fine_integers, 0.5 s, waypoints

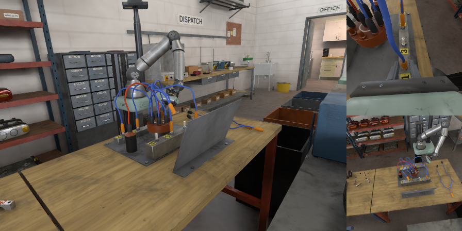R 351 -34 92, 1 -74 -67, -100 -4 2, 27. Base. Camera 1258 -888 444, -66 69 -29, 73 68 -5
35081,-3408,9237,17674,-16864,7550,2718,0,0,0

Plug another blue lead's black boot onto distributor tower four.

35010,-10,12403,18515,-16610,6645,2718,-1,14,3
